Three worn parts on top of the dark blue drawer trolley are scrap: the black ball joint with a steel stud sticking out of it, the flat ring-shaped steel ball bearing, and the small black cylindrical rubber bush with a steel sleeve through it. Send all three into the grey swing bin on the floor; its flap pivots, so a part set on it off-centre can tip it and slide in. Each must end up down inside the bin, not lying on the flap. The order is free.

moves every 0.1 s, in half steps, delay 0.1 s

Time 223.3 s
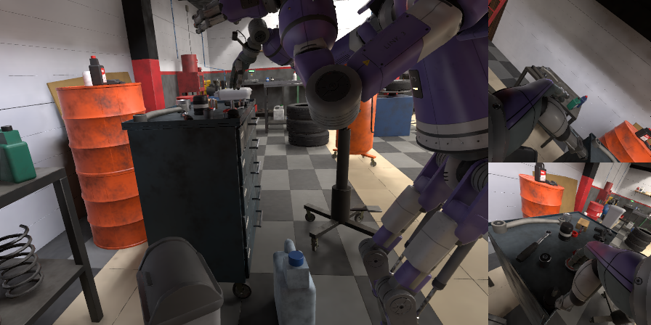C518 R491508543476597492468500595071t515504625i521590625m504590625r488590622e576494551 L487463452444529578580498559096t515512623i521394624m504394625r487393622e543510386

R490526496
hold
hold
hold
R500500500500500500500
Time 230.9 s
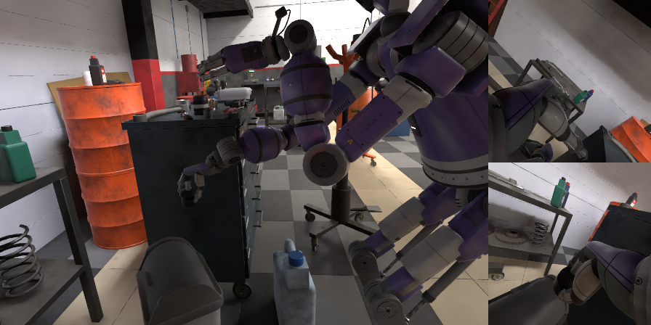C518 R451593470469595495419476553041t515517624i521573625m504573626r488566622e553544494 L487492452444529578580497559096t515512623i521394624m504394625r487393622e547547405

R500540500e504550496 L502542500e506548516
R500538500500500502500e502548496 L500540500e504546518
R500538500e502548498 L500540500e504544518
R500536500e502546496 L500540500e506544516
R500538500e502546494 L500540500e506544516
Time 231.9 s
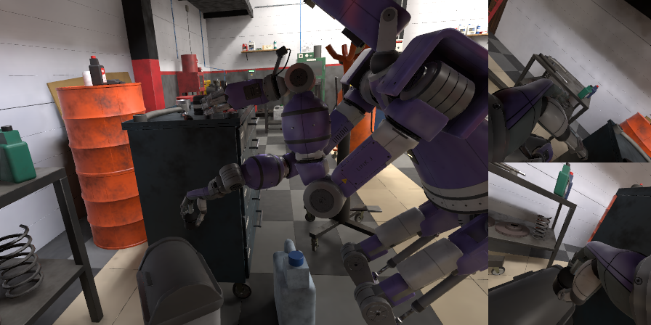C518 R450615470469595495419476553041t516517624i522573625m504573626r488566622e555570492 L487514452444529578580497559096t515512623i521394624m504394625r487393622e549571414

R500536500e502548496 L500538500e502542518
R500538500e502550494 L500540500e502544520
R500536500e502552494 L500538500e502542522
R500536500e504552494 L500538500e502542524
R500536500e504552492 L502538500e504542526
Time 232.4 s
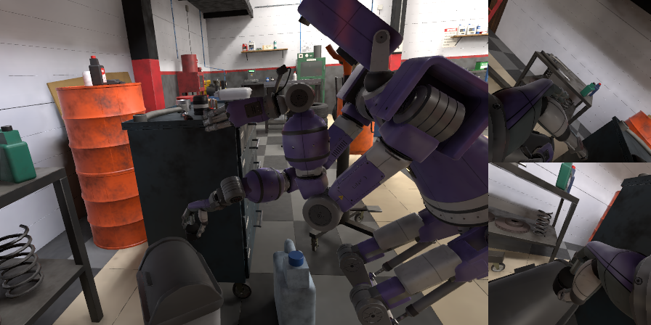C518 R450625471469595495419476553041t516517624i522573625m504573626r488566622e555583490 L487525452444529578580497559096t515512623i521394624m504394625r487393622e550583419

R500534500t503541486e504552490 L502536500e504540530
R500528500e504554490 L502532500e498536534
R500518500e504550490 L502522500500500502500e494528534
R500512500e504534486 L502514500e502518532
R500502500e504514488 Le508504524
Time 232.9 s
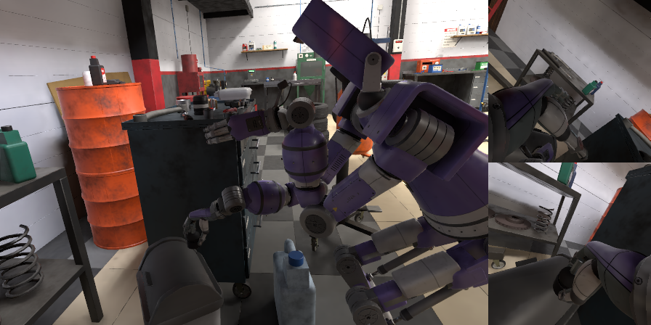C518 R450633471469595495419476553041t515517624i522573625m504573626r488566622e556597488 L487533452444529578580498559096t515512623i521394624m504394625r487393622e550593427

R500496498500500502500
hold
hold
hold
R498520500e494496508
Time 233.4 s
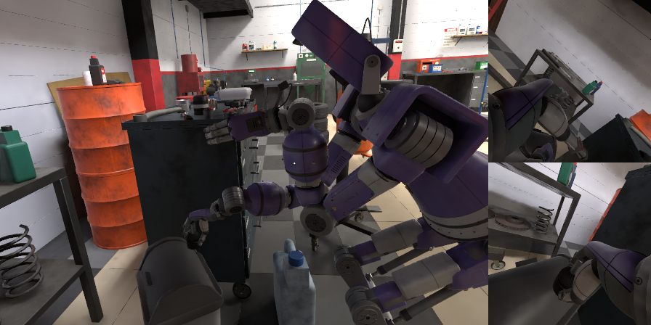C518 R450633470468595495419475553041t515517624i522573625m504573626r488566622e557599486 L488533452444528578580498559096t515512623i521394624m504394625r487393622e551593430

R494544500e488492514
R494560500e482490518
R496566500500502500500e480488518
R498564502e480486512
R500554500e484488506
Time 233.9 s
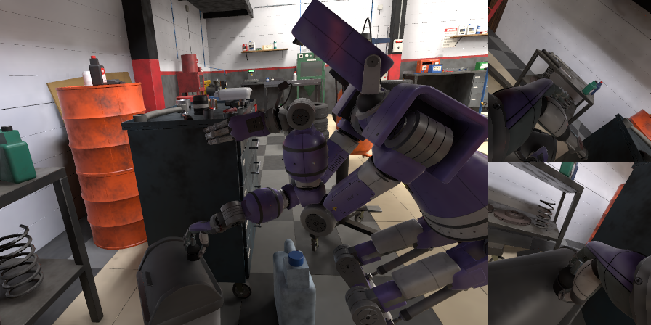C518 R448647471468595496419475554041t515517624i522573625m504573626r488566622e553597490 L488533452444529577580498559096t515512623i521394624m504394625r487393622e551593430

R502542500e484488502
R500534502e486488502
R500518500
hold
hold
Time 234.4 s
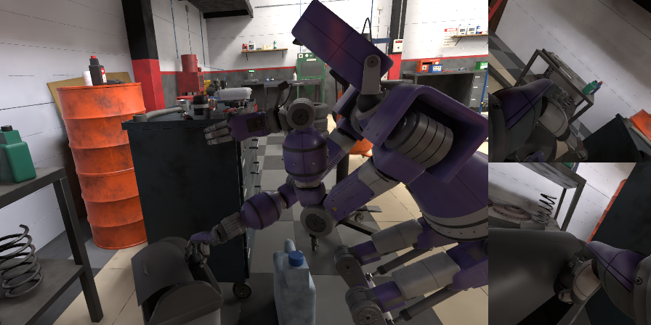C518 R449656471468595496419475554041t515517624i522572625m504573626r488566622e550594490 L487533452444529578580498559096t515512623i521394624m504394625r487393622e551593430

Rt506541486
Rt504531492i498480495m500488496
R498498500t501511499i499493499m500496499
Rt499500500i500501500m500501500r500501500
Rt499499500m501502500r500502500e496496508
Rt500499500i501503500m501503500r500503500
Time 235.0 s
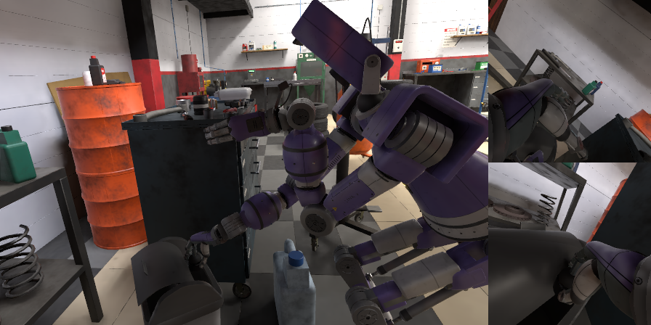C518 R448656471468595496419475554043t515515625i521572625m504573626r488566622e549593490 L488533452444528578580498559096t515512623i521394624m504394625r487393622e551593430

Rt500496500i500505500m500505500r500508500
R502502500t500496500i500507500m500506500r500512500
Rt500498500i499505500m499504500r500511500
Rt501500500
hold
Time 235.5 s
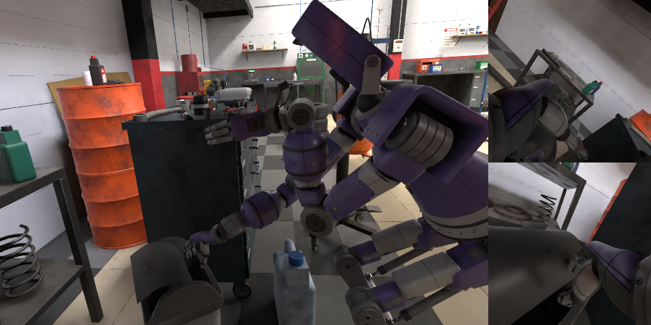C518 R448655471468595496419475554053t515512625i521579625m504580626r488578622e549593491 L488533452444528578580498559096t515512623i521394624m504394625r487393622e551593430

Rt500501500
Rt500501500
R500498500
hold
hold
hold
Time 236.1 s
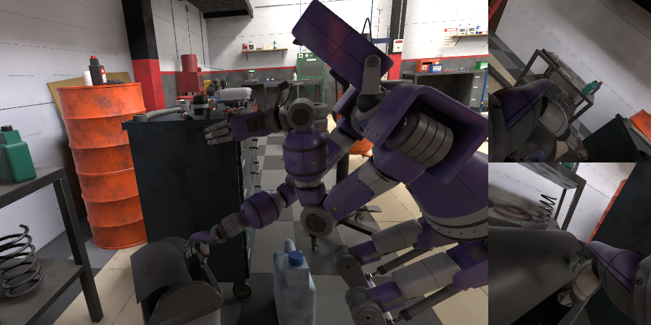C518 R448655471468595496419475554052t515513625i521580625m504580626r488580622e549593491 L488533452444528578580498559096t515512623i521394624m504394625r487393622e551593430

R500478502
R502452502500498500500e506504530
R502426508e508504546
R504412514498496500500t500498500i500503500m500503500r500503500e508502550
R506404522498492500500t500493500i500507500m500507500r500508500e508500556
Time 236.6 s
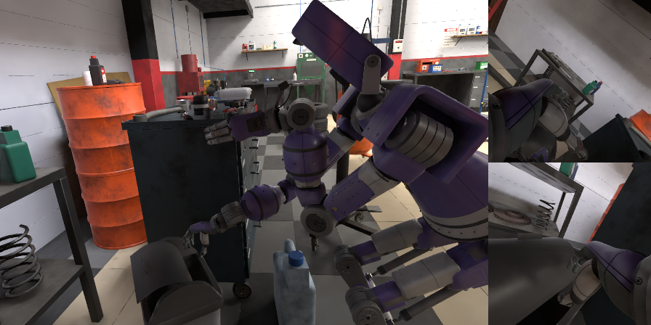C518 R449644472468595495419475553052t515513625i521580625m504580626r488580622e550594497 L488533452444528578580498559096t515512623i521394624m504394625r487393622e551593430

R508400532500488502500i500507500e508494560
R508400540500486502500e506490566
R510402544500484500500e504482568
R514406548502482500500e504478570
R516404550502482502500e504474570
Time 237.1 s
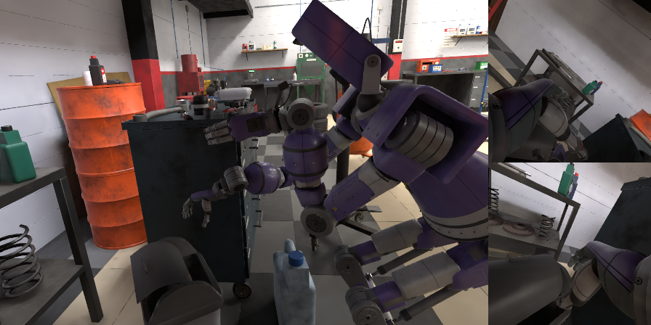C518 R451617481468594491413474543065t515507625i521587625m504587626r487588622e552592513 L488533452444528578581498559096t515512623i521394624m504394625r487393622e551593430

R516402550502482502500e504468568
R516404546502482502500
R516404544504484502500
R518400544504486502500
R518400540504488502500
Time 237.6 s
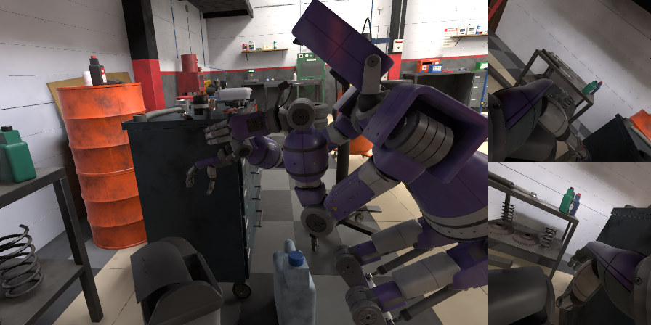C518 R455594493467594489409471529066t515507625i521587625m504587626r487588622e553584530 L488533452444528578580498559096t515512623i521394624m504394625r487393622e551593430

R518400534506492502500e490452538
R516396532508494502500e484446532
R514396532508494500500e480446526
R512396532508496500500e476444518
R510400528508500498500e472442510
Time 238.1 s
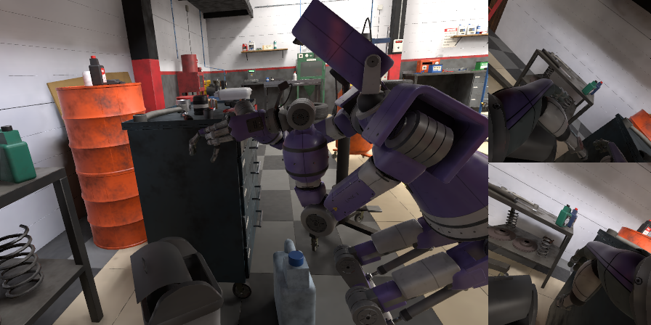C518 R460564503466594492407468519066t515506625i521587625m504587626r487588622e550571540 L488533452444529578580498559096t515512623i521394624m504394625r487393622e551593430

R506398530510504498500e468434504
R504396534512506498500
R502400540512508496500
R500406548510510494500
R498414562510512494500
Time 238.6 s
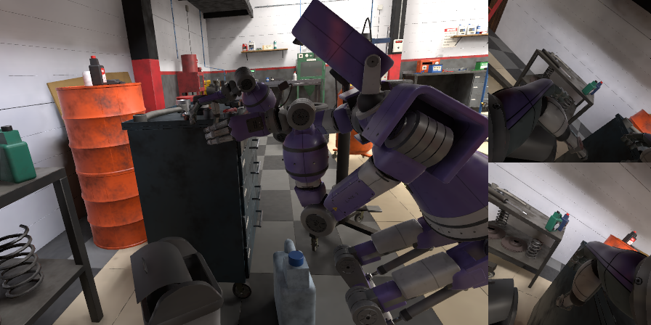C518 R462537513469595503407469520066t515506625i521587625m504587626r487588622e542554541 L488533452444528578580498559096t515512623i521394624m504394625r487393622e551593430

R498424574508514496500
R498442586506514496500
R498456598504512496500
R498470602502510498500
R500480598500510498500
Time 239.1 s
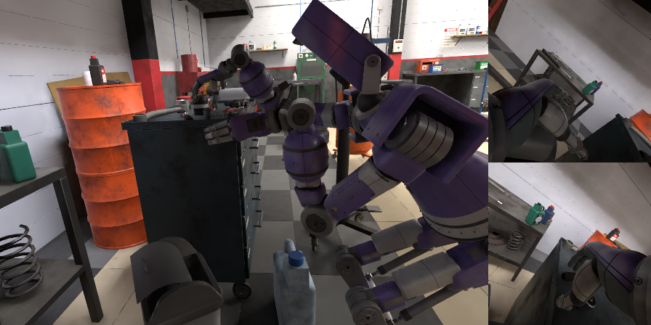C518 R461520536474596511408472529066t515506625i521587625m504587626r487588622e540538543 L488533452444528578580498559096t515512623i521394624m504394625r487393622e551593430

R502488590500508500500
R502496576500506500500
R502502560500504500500e518494518
R504506540e516498516
R504504522
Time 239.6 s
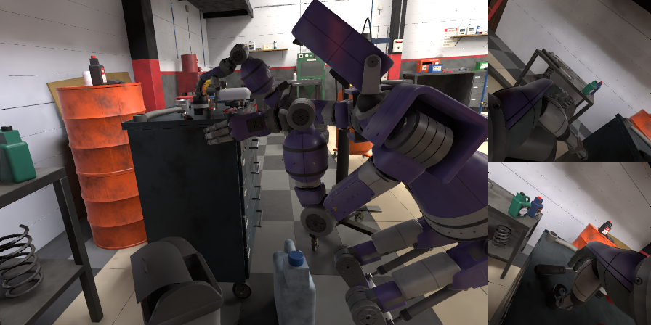C518 R461518555476596512410473534066t515506625i521587625m504587626r487588622e545534548 L488533452444528578580498559096t515512623i521394624m504394625r487393622e551593430

R500502508
hold
hold
R500522498500502500500
R498546498
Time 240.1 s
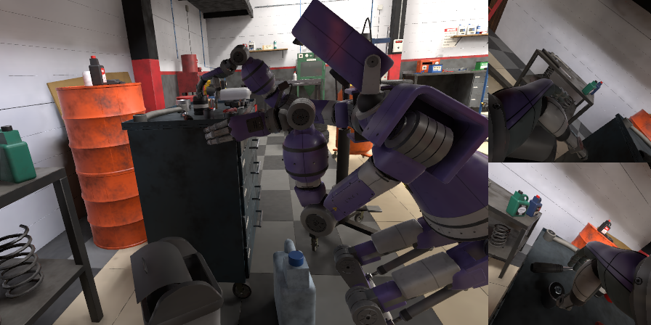C518 R462519558475596512410473534066t515506625i521587625m504587626r487588622e546534549 L488533452444528578580498559096t515512623i521394624m504394625r487393622e551593430

R496562502
R496564502498500502500t500503500i500497500m500497500r500498500
R496554500t500508500i500492500m500491500r500492500
R498540500t500512500i500488500m500488500r500488500
R498522500t500511500i500488500m500487500r500488500
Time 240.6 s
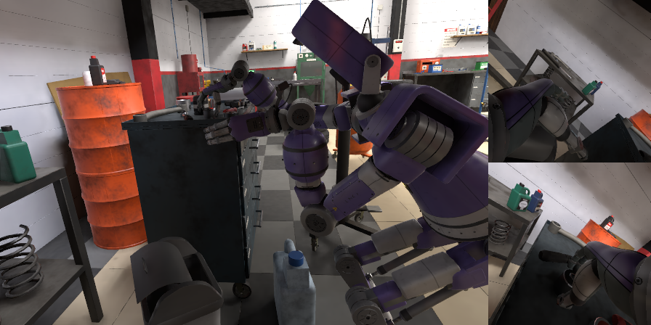C518 R461534558475596512411472535056t515511625i521582625m504581626r487583622e550544552 L488533452444529578580498559096t515512623i521394624m504394625r487393622e551593430

Rt500510500i500488500m500487500r500488500
Rt500502500i500488500m500487500r500488500
Rt500499500i500496500m500498499r500493500
Rt501516497i500495498m501496497
Rt502534491i500489496m501494496
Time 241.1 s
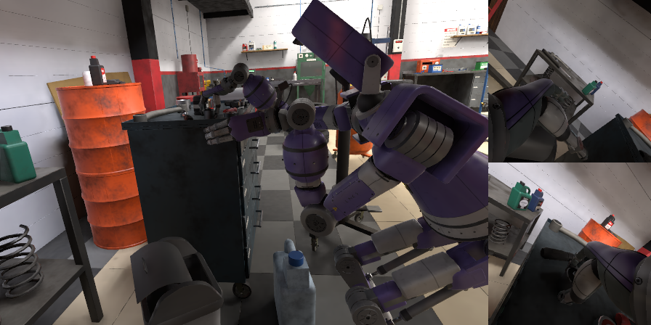C518 R461536558475596511411472535040t515515625i521569626m503571627r487567622e550546552 L488533452444528578580498559096t515512623i521394624m504394625r487393622e551593430

Rt502534490i499488496m501491497
Rt501530491i499485496m500487496
Rt501527492i499484496m501485496r500497500
hold
hold
